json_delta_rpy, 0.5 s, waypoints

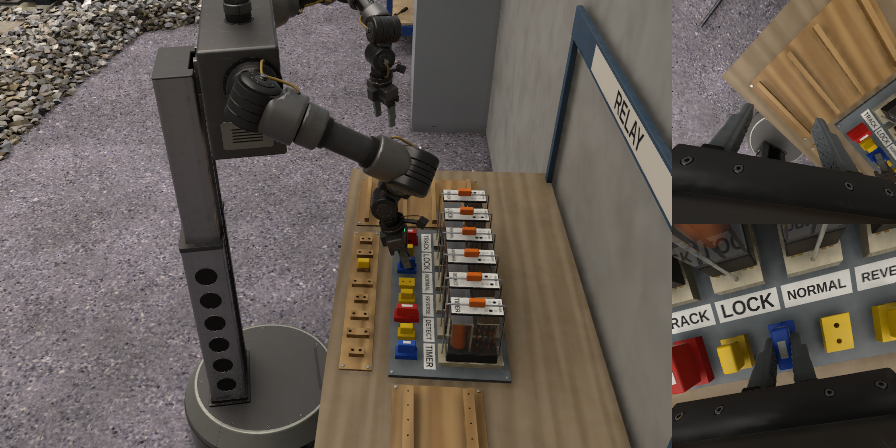R 444 -132 37, 31 -7 -95, -21 -98 0, 17. L 454 291 268, 9 4 -99, 38 -93 0, 71. Base. Camera 101 -1559 1255, 8 80 -60, 99 -12 -3

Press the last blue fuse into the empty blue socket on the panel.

{"right": {"position": {"x": -0.8, "y": 0.0, "z": -0.1}, "rotation": {"roll": -0.1, "pitch": 0.5, "yaw": 0.5}, "grip": 0.29}, "left": {"position": {"x": 0.0, "y": 0.2, "z": -0.4}}}
